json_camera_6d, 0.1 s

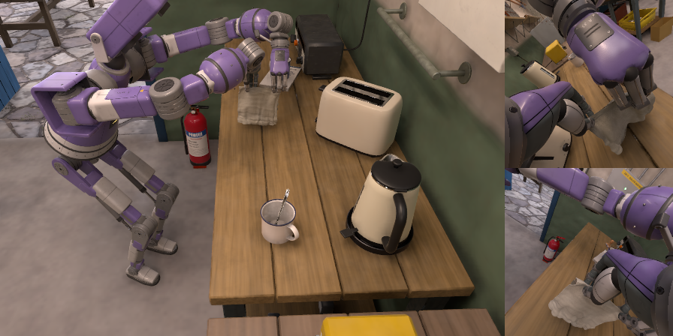R -17 -289 1345, 2 70 71, 0 -71 70, 0, tips 16 44 121, 20 59 125, 4 58 124, -12 54 122. L 84 -292 1348, 2 70 71, 0 -71 70, 0, tips 17 -45 121, 20 -59 125, 5 -55 123, -12 -54 121. Camera 1691, -2 -75 -66
{"right": {"position": [-0.017, -0.289, 1.345], "rotation": [-1.000, 0.011, 0.015, 0.003, -0.713, 0.702], "gripper": 0.000, "thumb": [0.016, 0.044, 0.121], "index": [0.020, 0.059, 0.125], "middle": [0.004, 0.058, 0.124], "ring": [-0.012, 0.054, 0.122]}, "left": {"position": [0.084, -0.292, 1.348], "rotation": [-1.000, 0.010, 0.012, 0.001, -0.710, 0.705], "gripper": 0.000, "thumb": [0.017, -0.045, 0.121], "index": [0.020, -0.059, 0.125], "middle": [0.005, -0.055, 0.123], "ring": [-0.012, -0.054, 0.121]}}

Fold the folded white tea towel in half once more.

{"right": {"position": [-0.018, -0.267, 1.342], "rotation": [-1.000, 0.007, 0.011, 0.002, -0.751, 0.660], "gripper": 0.000, "thumb": [0.018, 0.056, 0.116], "index": [0.021, 0.049, 0.121], "middle": [0.004, 0.054, 0.122], "ring": [-0.012, 0.054, 0.122]}, "left": {"position": [0.083, -0.270, 1.345], "rotation": [-1.000, 0.012, 0.014, 0.000, -0.752, 0.659], "gripper": 0.001, "thumb": [0.017, -0.056, 0.117], "index": [0.020, -0.047, 0.121], "middle": [0.005, -0.053, 0.122], "ring": [-0.012, -0.054, 0.121]}}
